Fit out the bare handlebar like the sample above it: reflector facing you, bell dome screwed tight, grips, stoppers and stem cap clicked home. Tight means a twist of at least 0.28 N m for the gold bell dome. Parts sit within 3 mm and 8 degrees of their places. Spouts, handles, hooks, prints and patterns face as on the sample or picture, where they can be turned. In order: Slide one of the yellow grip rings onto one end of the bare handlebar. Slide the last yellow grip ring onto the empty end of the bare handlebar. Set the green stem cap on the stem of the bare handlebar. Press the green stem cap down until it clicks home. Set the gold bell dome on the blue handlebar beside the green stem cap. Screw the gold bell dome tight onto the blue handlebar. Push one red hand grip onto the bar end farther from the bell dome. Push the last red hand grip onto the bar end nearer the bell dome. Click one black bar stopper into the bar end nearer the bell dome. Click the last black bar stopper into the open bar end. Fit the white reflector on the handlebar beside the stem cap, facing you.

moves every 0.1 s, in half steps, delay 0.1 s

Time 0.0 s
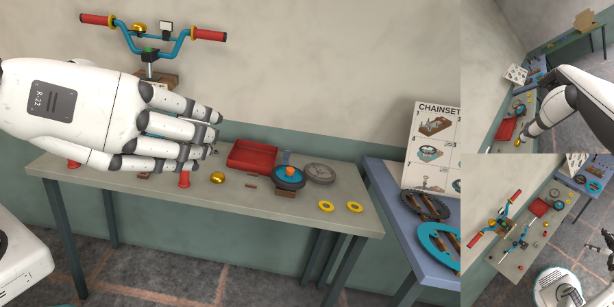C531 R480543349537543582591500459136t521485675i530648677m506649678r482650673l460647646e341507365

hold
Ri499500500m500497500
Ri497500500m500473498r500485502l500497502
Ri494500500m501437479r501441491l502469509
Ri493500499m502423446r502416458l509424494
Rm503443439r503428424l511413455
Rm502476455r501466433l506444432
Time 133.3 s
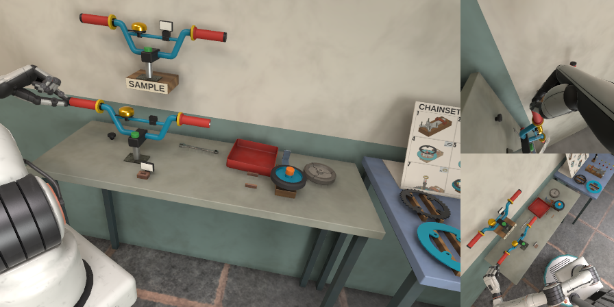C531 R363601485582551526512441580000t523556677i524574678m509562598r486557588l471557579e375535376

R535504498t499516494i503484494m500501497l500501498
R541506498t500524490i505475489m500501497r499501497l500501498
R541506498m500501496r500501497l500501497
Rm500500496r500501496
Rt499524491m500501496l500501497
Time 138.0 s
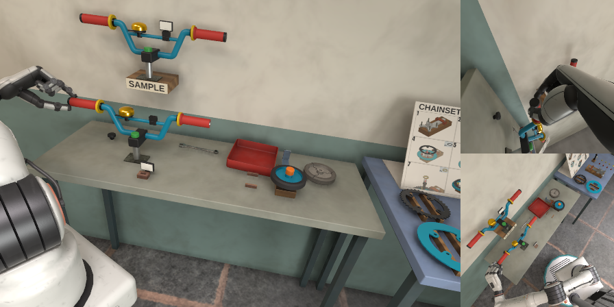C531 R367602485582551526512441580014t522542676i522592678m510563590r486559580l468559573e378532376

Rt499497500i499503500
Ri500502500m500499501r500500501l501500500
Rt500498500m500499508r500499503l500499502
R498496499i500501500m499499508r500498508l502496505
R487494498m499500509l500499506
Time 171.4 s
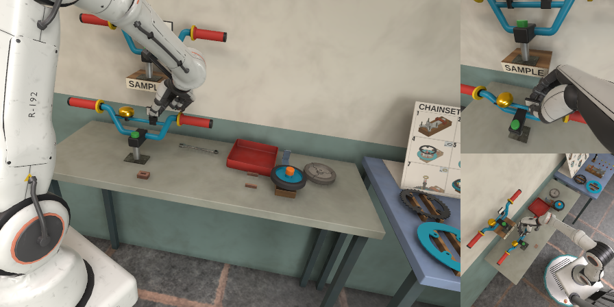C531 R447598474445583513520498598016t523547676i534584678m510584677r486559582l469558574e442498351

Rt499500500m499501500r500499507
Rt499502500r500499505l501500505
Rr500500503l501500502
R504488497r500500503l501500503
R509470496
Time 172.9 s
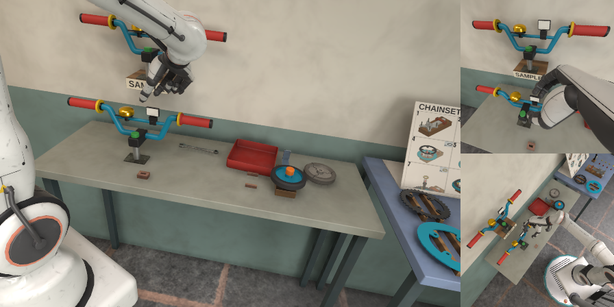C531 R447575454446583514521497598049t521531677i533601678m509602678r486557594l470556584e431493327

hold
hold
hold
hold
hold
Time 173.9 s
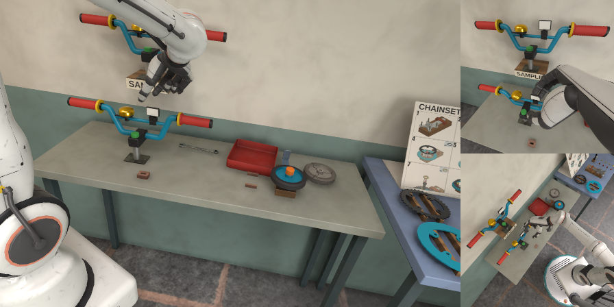C531 R447575454446583513520498598049t521531677i533601678m509602678r486557594l470556584e431493327

hold
hold
hold
hold
hold
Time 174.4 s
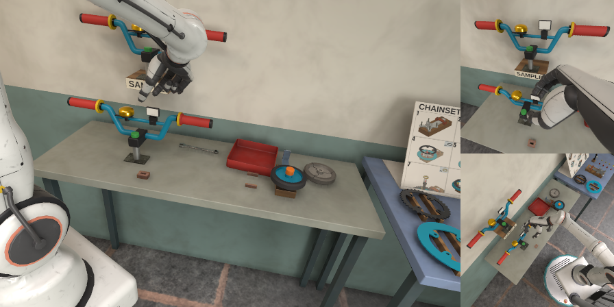C531 R447575454446583513520498598049t521531677i533601678m509602678r486557594l470556584e431493327

done
